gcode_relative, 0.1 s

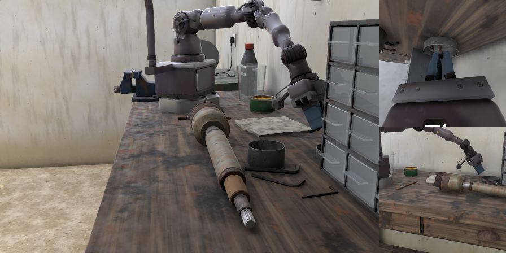R 528 -374 948, 43 -31 -85, 35 93 -16, 9. Camera 626 -1290 1169, -42 87 -25, 90 43 -2

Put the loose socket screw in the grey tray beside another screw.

G91 G1 X4.6 Y-3.5 Z-0.2 A-0.7 B-0.9 C-0.1 S0.5
